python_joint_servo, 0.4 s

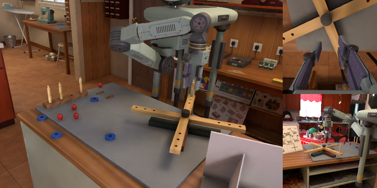R joints 3 116 -65 106 -57 104 109, 432 343 208, 0 0 -100, 9 -100 0, 34. Torso joints 618. Base. Camera 1208 828 556, -64 -65 -41, -72 69 4
arm.servo_j([0.048, 2.025, -1.131, 1.858, -0.992, 1.819, 1.900])
arm.gripper.move(0.034)
torso.move(0.618)
base.move(0.000, 0.000, 0.000)

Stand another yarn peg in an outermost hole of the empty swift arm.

arm.servo_j([0.099, 2.014, -1.106, 1.892, -0.985, 1.824, 1.890])
arm.gripper.move(0.037)
